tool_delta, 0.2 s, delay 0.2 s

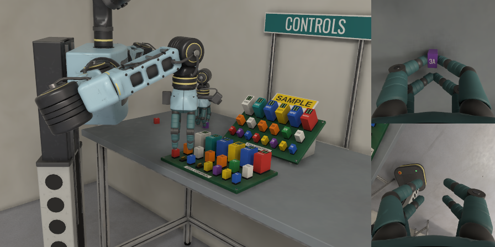R 2 319 925, 0 100 0, -5 0 -100, 36, tips 18 -26 131, 19 26 131, -19 26 131, -19 -26 131. L 89 516 1750, 1 100 1, -39 1 -92, 9, tips 18 12 129, 19 -14 130, -19 -5 127, -19 5 127. Base. Camera 541, 1 28 96, 100 -2 0

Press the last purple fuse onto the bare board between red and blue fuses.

R500500500500500500499i500500500m500500500r500500500 L500564457500500486491t500478488i500536477m500526482r500475482 B500500500
